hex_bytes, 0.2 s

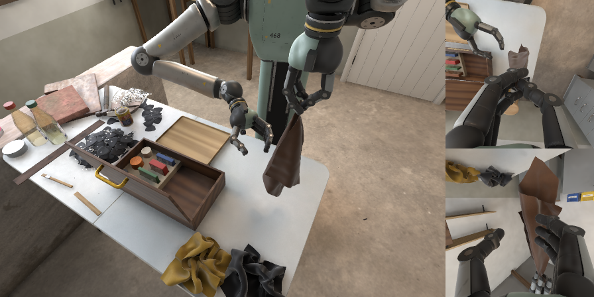R 75 532 483, 28 21 -94, 96 -1 29, 54, tips 0 -37 145, 23 35 147, 0 35 146, -23 34 147. L 160 323 419, -1 100 0, 88 1 -47, 0, tips 0 5 144, 23 5 144, 0 -11 149, -23 1 145. Base. Camera 729, -3 74 67, 100 4 0

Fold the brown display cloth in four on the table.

80882081582D8397B7A3E8008378018007C67FE8007BC8008007B88027E57EC80A7FC80378FFFF800800800800800800800800800800800800800800800
